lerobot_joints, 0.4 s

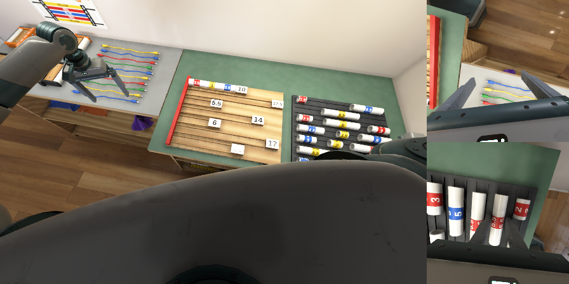R joints 47 104 -111 93 105 -27 -89, 148 -754 835, 0 0 -100, -92 39 0, 42. L joints 62 44 -66 88 70 -92 39, 648 328 948, 0 0 -100, 0 100 0, 128. Torso joints 832. Base. Head -12 68. Camera 110 -14 1532, 37 -8 -93, -21 -98 0
{"right_j1.pos": 47.2, "right_j2.pos": 104.2, "right_j3.pos": -111.2, "right_j4.pos": 93.2, "right_j5.pos": 104.5, "right_j6.pos": -27.4, "right_j7.pos": -89.3, "right_grip.pos": 33, "left_j1.pos": 61.9, "left_j2.pos": 44.3, "left_j3.pos": -66.4, "left_j4.pos": 87.9, "left_j5.pos": 70.2, "left_j6.pos": -92.2, "left_j7.pos": 39.1, "left_grip.pos": 100, "t1.pos": 832.5, "forward.pos": 0.0, "left.pos": 0.0, "turn_left.pos": 0.0, "pan.pos": -12.0, "tilt.pos": 67.6}

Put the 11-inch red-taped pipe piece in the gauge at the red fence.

{"right_j1.pos": 47.2, "right_j2.pos": 104.1, "right_j3.pos": -111.2, "right_j4.pos": 93.2, "right_j5.pos": 104.6, "right_j6.pos": -27.5, "right_j7.pos": -89.3, "right_grip.pos": 17, "left_j1.pos": 61.9, "left_j2.pos": 44.3, "left_j3.pos": -66.4, "left_j4.pos": 87.9, "left_j5.pos": 70.2, "left_j6.pos": -92.2, "left_j7.pos": 39.1, "left_grip.pos": 100, "t1.pos": 832.5, "forward.pos": 0.0, "left.pos": 0.0, "turn_left.pos": 0.0, "pan.pos": -11.9, "tilt.pos": 67.6}
